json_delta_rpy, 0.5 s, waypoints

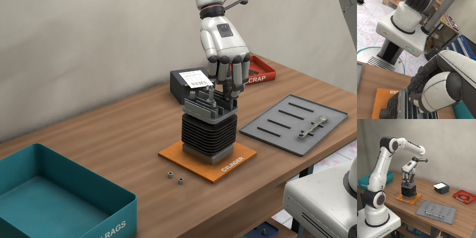R 482 139 204, 0 0 -100, -99 11 0, 4, tips 20 54 176, 34 75 178, 10 82 178, -14 60 80, -31 59 72. Base. Camera -661 964 904, 75 -44 -49, -49 -87 2

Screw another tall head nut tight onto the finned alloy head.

{"arm": {"position": {"x": 1.8, "y": 1.3, "z": 6.7}, "rotation": {"roll": 0.8, "pitch": -0.6, "yaw": 3.9}, "grip": 0.08, "thumb": {"thumb_x": 0.7, "thumb_y": -3.5, "thumb_z": -0.4}, "index": {"index_x": 0.2, "index_y": 6.1, "index_z": 0.1}, "middle": {"middle_x": -0.9, "middle_y": 0.9, "middle_z": -0.8}, "ring": {"ring_x": -0.2, "ring_y": 0.4, "ring_z": -0.1}, "little": {"little_x": 0.7, "little_y": -0.3, "little_z": 0.8}}}
